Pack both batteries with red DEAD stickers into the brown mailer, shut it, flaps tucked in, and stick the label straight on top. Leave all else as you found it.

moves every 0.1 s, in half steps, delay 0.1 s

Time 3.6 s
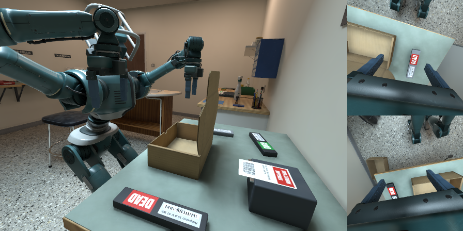C516 R455526366501600500534500594110e387488338 L522529428500600500533500594110e510486501

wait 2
R500500498500504500500
R499500494502508500500
R496500491503514497500
R495500487503520497500e483512498
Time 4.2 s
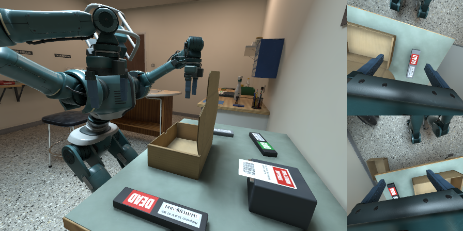C516 R455526365502600501539498592110e387489337 L522529428500600500533500594110e510486501

R495502485503526497500e482510500
R496502480505532497500e479514498
R493502479507536496500e477520497
R493504477509540496500e476528495
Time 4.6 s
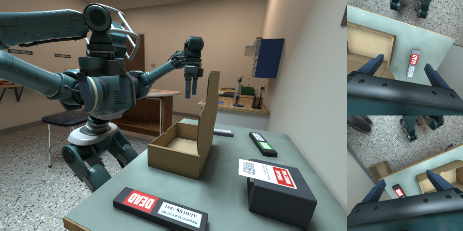C516 R454526361505600506561492579110e382492337 L522529428500600500533500594110e510485501

R493506477511544495500e476534493
R494508475514548497500e478536493
R495510477516552497500e478538493
R497514478518552498500e482542492
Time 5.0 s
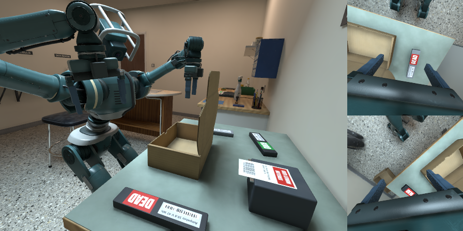C516 R453528356511599513582484555110e378500336 L522529428500600500533500594110e510486501

R500516480518554500500e486544491
R502520481521554503500
R505520485522554505500e497548488
R510522488522554505500e504546489
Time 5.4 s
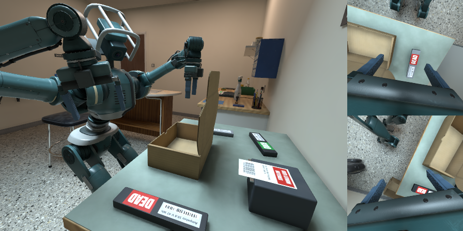C516 R453532352516596523597480517110e376510333 L522529428500600500533500594110e510486501

R517524492523554509500e511550485
R522524499525552511500e519548484
R525524503523550513500e525542484
R528520506522548516500e531536483
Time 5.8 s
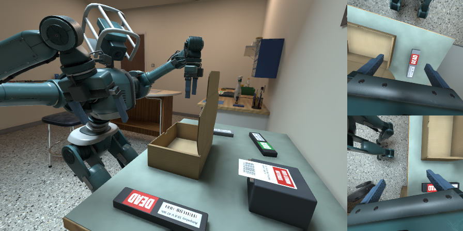C516 R457537352519593532596488476110e380519330 L522529428500600500533500594110e510485501

R533520511519546520500e540534485
R536518515517544521500e548528483
R536516516513544522500e546516488 Le500498500
R537512518510542525500e549506489 Le498500500
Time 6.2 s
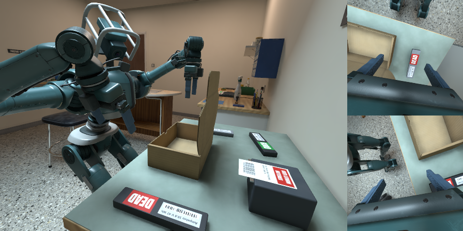C516 R464541354517591538584507447110e388525328 L522529428500600500533500594110e510485501

R541506520506544525500e555498490 Le498500498
R539504520504542526500e554492492 Le498500502
R535502519499540525500e548486495 Le500500500
R532500515495540524500e547478498
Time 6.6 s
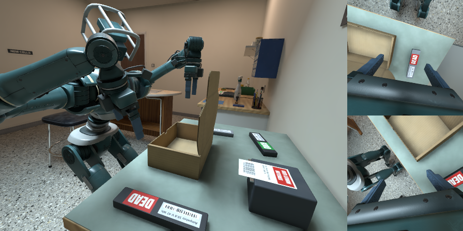C516 R473541359510593535559523422110e400524326 L522529428500600500533500594110e510485501

R530498514493540522500e541474499
R527496510490540521500e539468502
R524494507486540520500e538462504
R521492503485540516500e532464505
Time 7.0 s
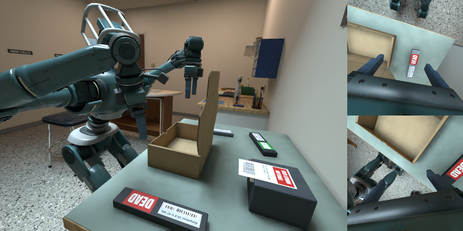C516 R478541361505596527533524409110e409517326 L522529428500600500533500594110e510485501

R519492502485538514500e526462507
R516490497484536512500e520460508
R513490495484534510500e518464508
R509488494485532507500e514466509
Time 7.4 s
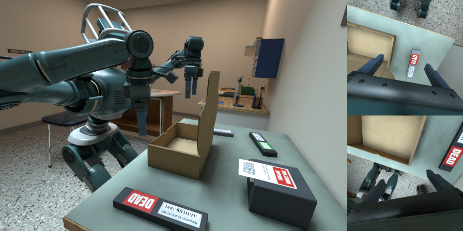C516 R482539360502599513503513401110e414509328 L522529428500600500533500594110e510485501

R507490492485530507500e510464510
R506490490487526505500e506468509
R506490490488522503500e506474509
R505490493490520502500e506480507
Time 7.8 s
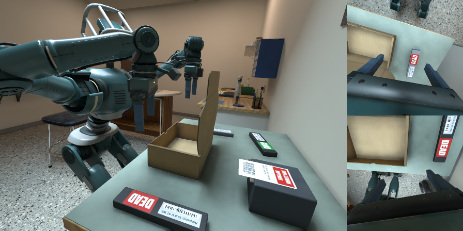C516 R483537359501600505486505401110e415503330 L522529428500600500533500594110e510485501

R503492493492516502500e503484505
R501496496494510501500e501488504
R500498498496506501500
hold
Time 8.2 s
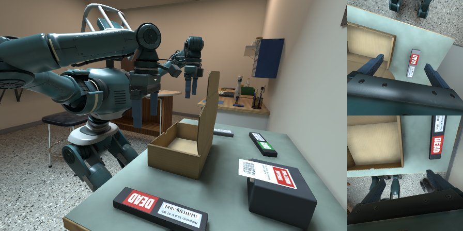C516 R483535358500600500477500403110e416500331 L522529428500600500533500594110e510485501

hold
hold
B500497499
B501491496
R500500498 B503484493
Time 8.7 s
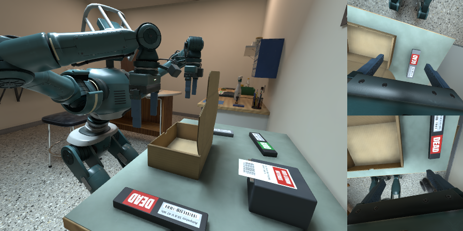C516 R483535357500600500477500403110e415500329 L521529427500600500534500594110e510485500

B504478490
B504473488
B504469486
B505466484
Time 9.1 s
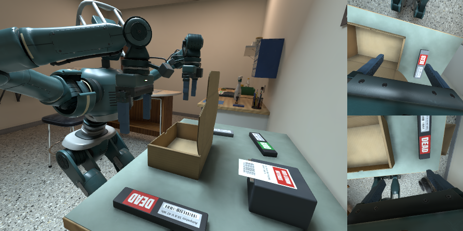C516 R476535341500600500473500404110e409500319 L517529410500600500537500593110e509485486

B505464484
B505465484
B505467485
B505470486
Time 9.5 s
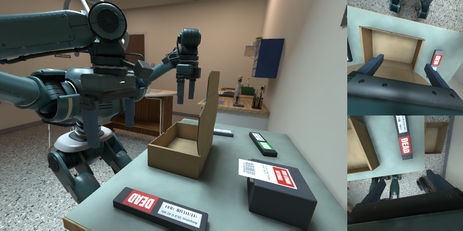C516 R468535326500600500469500405110e399500304 L512529392500600500541500591110e507485466

B504475489
B503480491
B502487494
B501493497
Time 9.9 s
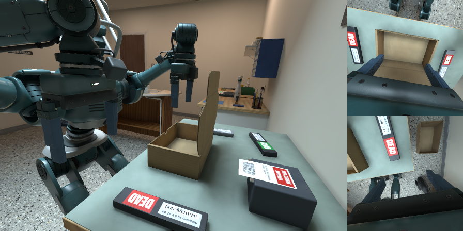C516 R462535315500600500466500406110e393500296 L508529380500600501544500590110e505485455

hold
hold
hold
hold
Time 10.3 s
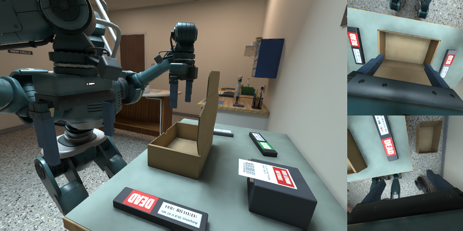C516 R462535315500600500466500406110e392500296 L508529380500600500544500590110e505485455

R531524499500500500495 L513510524498498500500
R563546498500500500480 L530522551498498500495
R582560500 L549534575496496501500
R582562500500500500477 L556540586496496499491
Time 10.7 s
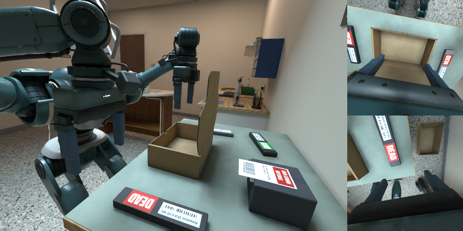C516 R473543315499600500466500406090e401500296 L514533389500600499542501591105e509488465

R582562500 L556542594496494499500e516528601
R582562500500500498489 L556544594496494501491e510532600
R582560498 L560544593496494501500e504534593
R573556498 L561546591496494499491e499538588
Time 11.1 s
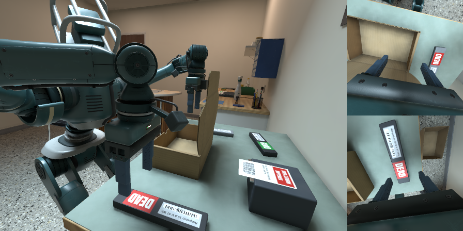C516 R490556315499600501466500406070e417503299 L526542409500600495539505592088e511495485

R547536500 L565548590498492498500e495538579
L567548588500490500492e492536567
L571548580502490500500
L575550571506490501500
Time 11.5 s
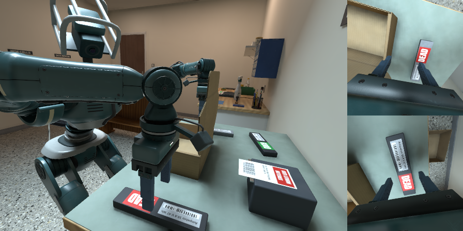C516 R496560315500600500466500406070e422505301 L540552427500600494533506594072e510503500

L576548555508490500500
L566542539510490500500
L539524518508494500500
L513508505
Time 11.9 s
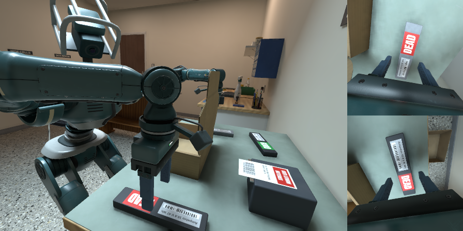C516 R496560315500600500466500406070e422505301 L553560436500600500527500596072e511507499

hold
hold
R500510500 L502508500
R502520500 L504522499
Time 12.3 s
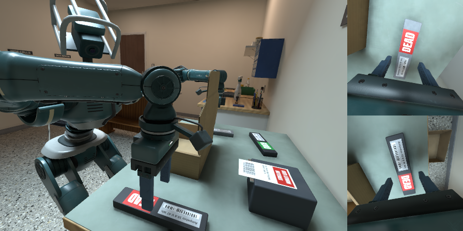C516 R496561315500600500466500406070e422505301 L553561436500600500527500596072e511507499

R502538502 L504542501
R505550505 L506556501
R503554505 L504560501
R503544503 L504552501e502510500
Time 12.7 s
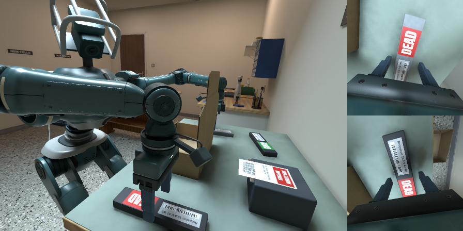C516 R497572316500600500466500406070e423509300 L554573436500600500527500596072e512511499

R500530500 L502534502e502508500
R500516500 L500518500e502502498
R500508500 L500508500e500502500
Re500494502
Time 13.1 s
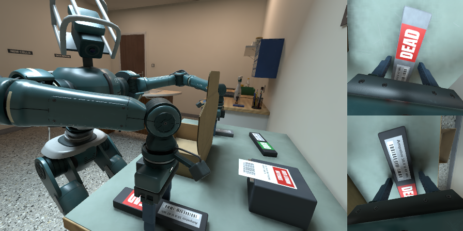C516 R497575316500600500466500406070e424511300 L554576436500600500527500596072e513512498

hold
R500500500500500500460 L500504500500500500460
R500500500500500500460 L500504500500500500460
R500500500500500500460 L500504500500500500460
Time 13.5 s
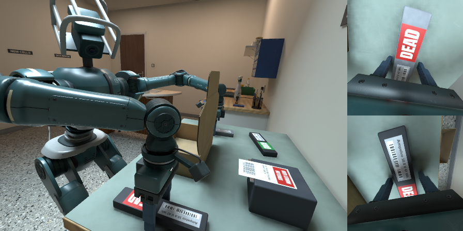C516 R497575316500600500466500406055e424510301 L554576436500600500527500596054e513512498

R502500500500500500460 L500504500500500500460
R502500500500500500460 L500504500500500500460
R500500500500500500490 L500504500500500500490
R500500500500500500490 L500504500500500500490
R500500500500500500490 L500504500500500500490
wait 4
R500488500 L498492500
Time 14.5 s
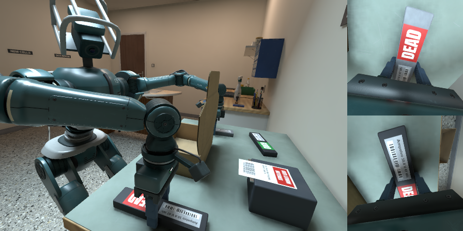C516 R497575316500600500466500406047e424510301 L554576436500600500527500596048e513512498

R500476500 L496476499500496500500
R502458500 L485452499500484500500
R500450500 L470434496498470500500
R500462500 L456428493498460500500
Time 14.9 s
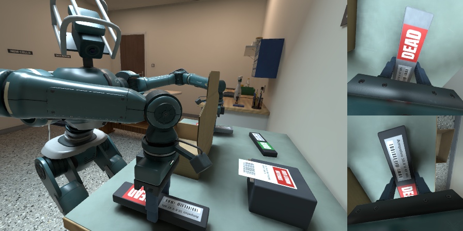C516 R497568316500600500466500406047e423507301 L551568436500600500516500599048e511509500

L448432487498456500500
R500496500 L443438476500454500500
L443446464500452502500
L446456451500452502500e500466471
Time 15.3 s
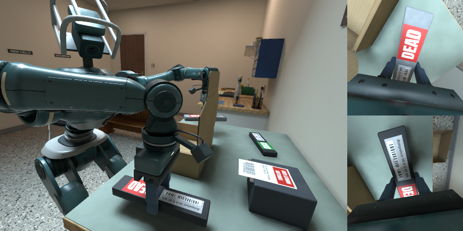C516 R497566316500600500466500406047e423506301 L539554430500600500478500598048e509503501

L450466439500452502500e503464458
L452476431500452500500e505468450
L454484424500452500500e507472439
L457492417500452500500e505474431
